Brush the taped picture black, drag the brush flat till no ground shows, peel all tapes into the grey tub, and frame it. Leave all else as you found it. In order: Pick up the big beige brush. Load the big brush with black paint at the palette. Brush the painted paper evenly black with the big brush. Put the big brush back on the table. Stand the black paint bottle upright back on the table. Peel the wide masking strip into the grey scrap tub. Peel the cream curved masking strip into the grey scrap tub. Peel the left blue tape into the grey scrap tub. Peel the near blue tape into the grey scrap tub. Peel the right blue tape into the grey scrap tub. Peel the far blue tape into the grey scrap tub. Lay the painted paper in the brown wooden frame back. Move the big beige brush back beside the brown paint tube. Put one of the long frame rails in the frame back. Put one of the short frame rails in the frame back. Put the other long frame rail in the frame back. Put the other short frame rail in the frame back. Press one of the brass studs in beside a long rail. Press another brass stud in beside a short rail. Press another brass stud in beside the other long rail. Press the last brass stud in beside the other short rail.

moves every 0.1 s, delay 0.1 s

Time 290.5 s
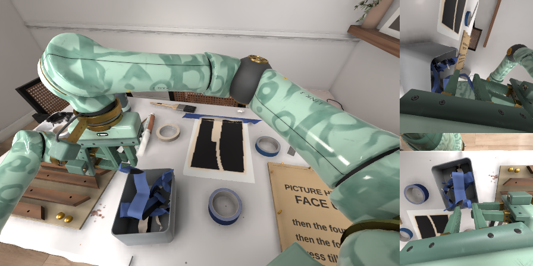C544 R457575309500600500400500495026e525533330 L454581315597523494523403498032e402578246 E471544

L519504494e509513496
L511502490
L505501491
L502500496
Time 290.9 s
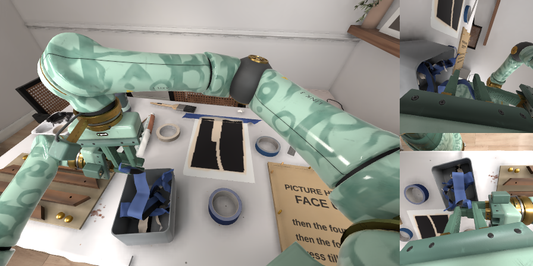C544 R457574309500600500400500495026e524533330 L462583313597522493522403498032e405583245 E471544

hold
L500499499500500500490
L500499499500500500490
L500500499500500500490
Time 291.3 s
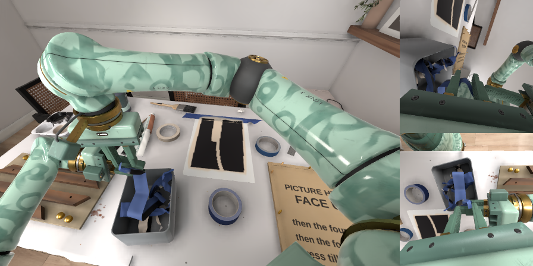C544 R457574309500600500400500495026e524533330 L463583312597522493522403498022e405584244 E471544

L500500500500500500490
L500499500500500500494
L500499500500500500494
L501499499500500500495
